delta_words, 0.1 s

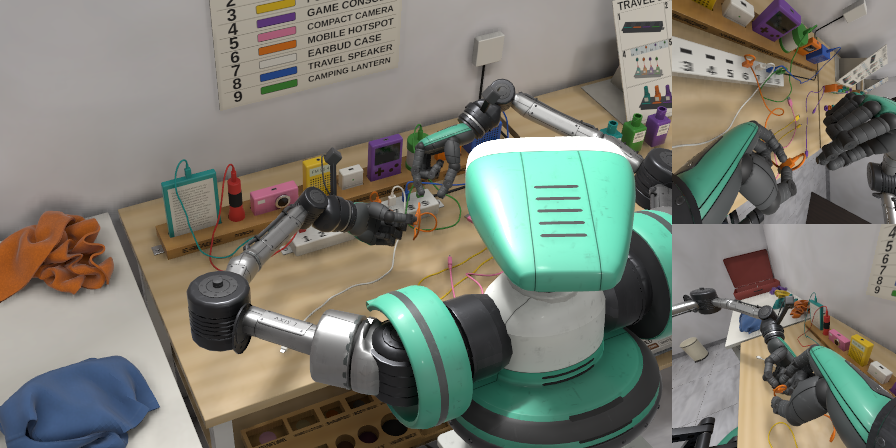R 182 1110 1316, -14 67 -73, -98 0 19, 11, tips 15 28 124, 15 65 125, 6 44 75, -10 40 67, -21 39 59. L 160 1169 1291, 98 4 -20, -11 -72 -69, 3, tips 18 -32 108, 18 -55 110, 6 -45 63, -10 -43 56, -22 -41 51. Base. Camera 1324, 0 67 74, 100 -1 0

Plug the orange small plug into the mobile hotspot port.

R down 1 open 1t500500500i500500500m500500499r500500500l501500499 L right 1 up 1 away 1 tipnear 1 ccw 1 tipright 1 close 3t499494495i503513492m500501501r500500500l500500500 B500500500
